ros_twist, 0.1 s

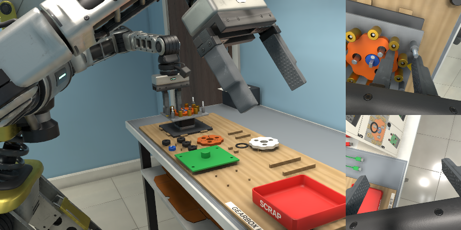R 470 -514 288, 37 -41 -83, -74 -67 0, 110. L 399 199 86, 0 1 -100, -96 -28 0, 27. Base. Camera 328 -906 378, 6 96 -27, 99 -8 -8

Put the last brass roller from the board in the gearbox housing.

right_twist: {linear: {x: 0.000, y: 0.000, z: 0.000}, angular: {x: 0.00, y: 0.00, z: 0.00}}
right_gripper: {position: 0.110}
left_twist: {linear: {x: 0.000, y: 0.000, z: 0.000}, angular: {x: 0.00, y: 0.00, z: 0.00}}
left_gripper: {position: 0.026}
cmd_vel: {linear: {x: 0.000, y: 0.000}, angular: {z: 0.00}}
